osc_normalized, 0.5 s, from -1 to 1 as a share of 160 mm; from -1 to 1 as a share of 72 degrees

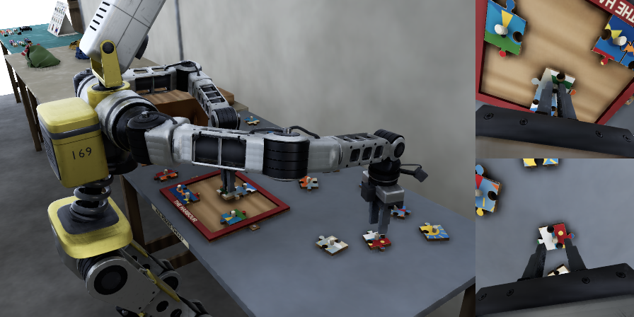R 500 -468 853, 0 0 -100, -33 -94 0, 34. L 312 -80 842, 0 0 -100, -19 98 0, 10. Base. Camera -244 -1065 1486, 46 77 -44, 85 -53 -4

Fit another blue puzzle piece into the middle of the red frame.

[0.000, -0.001, -0.129, 0.000, 0.000, 0.000, 0.38, 0.011, 0.003, -0.027, 0.000, 0.001, 0.007, 1.00, 0.000, 0.000, 0.000]
